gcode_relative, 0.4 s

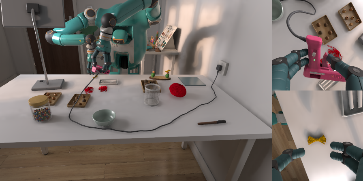R 300 -178 33, 0 0 -100, 100 -2 0, 50, tips 0 -34 131, 12 33 132, -12 33 132. L 601 -47 176, 13 -23 -96, -49 -86 14, 37, tips 0 27 146, 12 -27 147, -12 -27 147. Base. Camera 1417 193 452, -90 -5 -43, -7 100 3

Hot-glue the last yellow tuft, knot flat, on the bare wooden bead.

T1 G91 G1 X-0.1 Y10.7 Z-22.7 A0.0 B0.2 C-0.1 S49.7
T2 G91 G1 X0.0 Y0.0 Z0.0 A0.0 B0.0 C0.0 S22.4
